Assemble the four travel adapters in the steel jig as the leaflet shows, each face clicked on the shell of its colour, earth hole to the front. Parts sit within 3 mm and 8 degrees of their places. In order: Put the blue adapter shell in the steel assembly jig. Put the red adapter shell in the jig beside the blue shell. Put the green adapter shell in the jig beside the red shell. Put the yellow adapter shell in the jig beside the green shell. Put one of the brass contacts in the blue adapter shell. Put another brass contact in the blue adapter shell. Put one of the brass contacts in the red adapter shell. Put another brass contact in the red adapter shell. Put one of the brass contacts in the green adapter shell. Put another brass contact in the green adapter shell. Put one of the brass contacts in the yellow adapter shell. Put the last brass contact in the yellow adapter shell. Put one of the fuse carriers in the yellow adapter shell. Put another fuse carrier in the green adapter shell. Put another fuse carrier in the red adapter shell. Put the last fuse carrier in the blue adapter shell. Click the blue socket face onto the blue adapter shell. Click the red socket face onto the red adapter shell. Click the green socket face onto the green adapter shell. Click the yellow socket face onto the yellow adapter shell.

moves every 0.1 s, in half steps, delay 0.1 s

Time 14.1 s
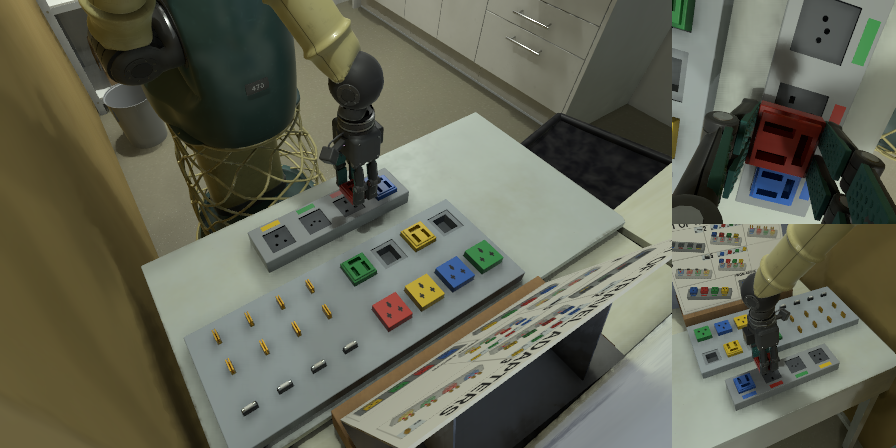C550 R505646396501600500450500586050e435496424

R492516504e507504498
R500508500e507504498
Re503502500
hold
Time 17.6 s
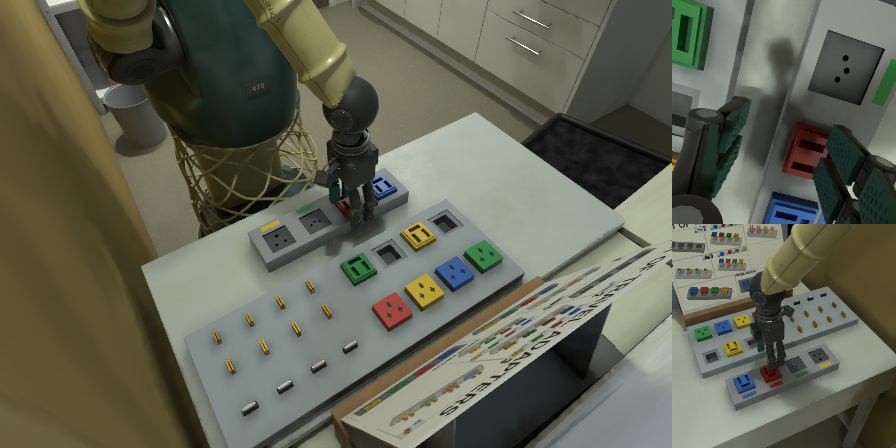C550 R504650385500600500449500586064e435499417

R507500413e493524452
R507502413e496526452
R507504416e499526454
R504510434497502500500e502524464
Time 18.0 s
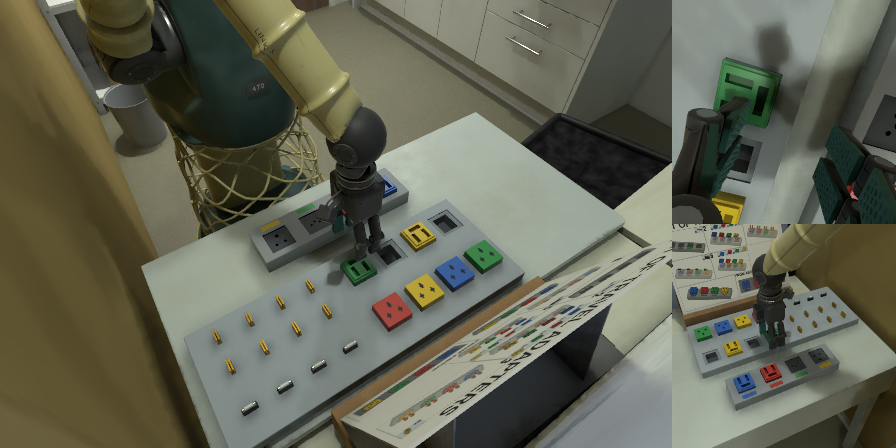C550 R505650365500600501449499586064e433505405

R503514455e505520474
R502510477e504512488
Re504502498
hold
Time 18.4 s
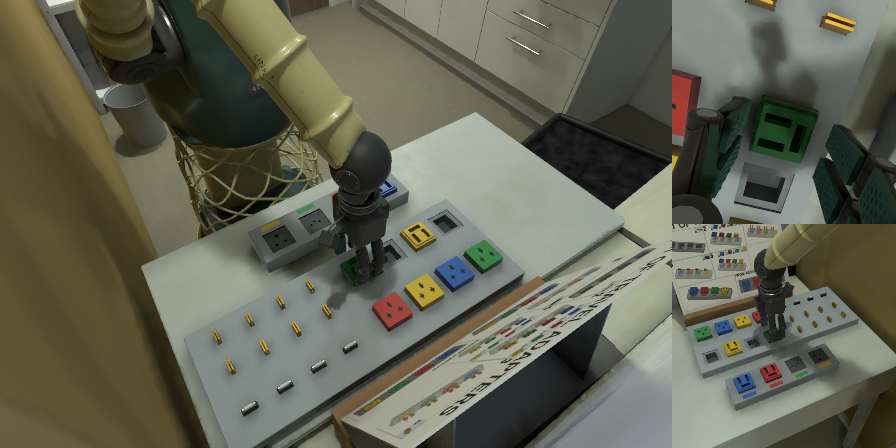C550 R506652357500600500450500586064e433509399

hold
hold
hold
R500514500
R501528498
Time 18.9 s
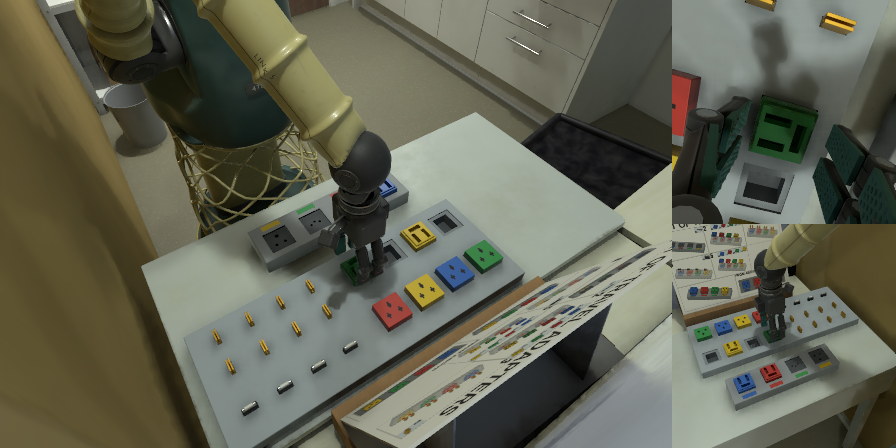C550 R506652357500600500450500586064e433509399

R501528498
R501516498
hold
hold
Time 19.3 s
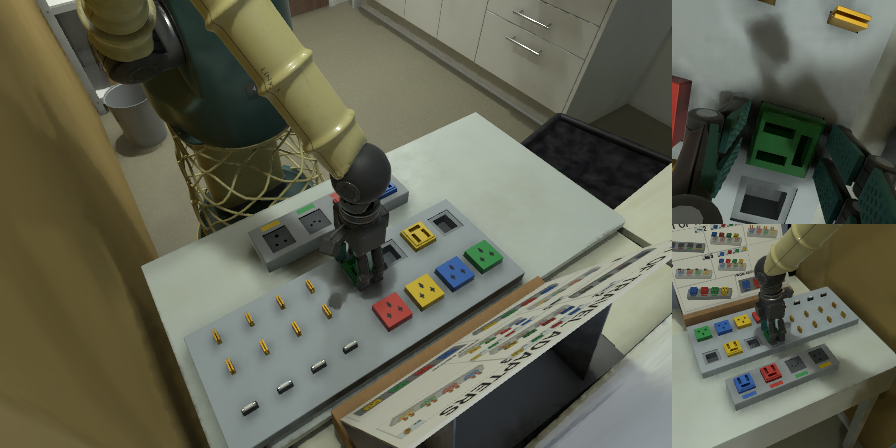C550 R506657356500600500450500586064e436511397

R500500503500500500460
R500500503500500500460
R500500500500500500460
R500500500500500500490
